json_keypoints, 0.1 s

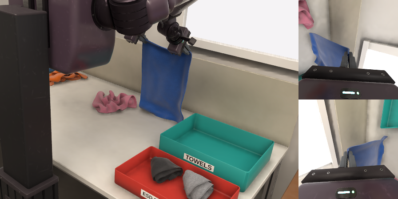R 648 -80 1207, 82 0 -57, -57 0 -82, 4. L 648 156 1208, 82 0 -57, 57 -1 82, 3. Base. Camera -576 -760 1551, 75 53 -39, 60 -80 8
{"right": {"points": [549.3, -79.6, 1275.5, 654.6, -79.9, 1216.7, 640.8, -79.9, 1196.9]}, "left": {"points": [549.7, 155.5, 1276.4, 654.6, 155.6, 1217.0, 641.5, 155.9, 1198.2]}, "base": [0.0, 0.0, 0.000]}

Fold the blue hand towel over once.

{"right": {"points": [535.8, -79.3, 1261.8, 639.5, -79.4, 1200.5, 626.9, -79.4, 1182.9]}, "left": {"points": [535.2, 156.0, 1263.0, 638.4, 155.8, 1201.0, 626.7, 156.1, 1184.8]}, "base": [-0.2, -0.2, 0.000]}
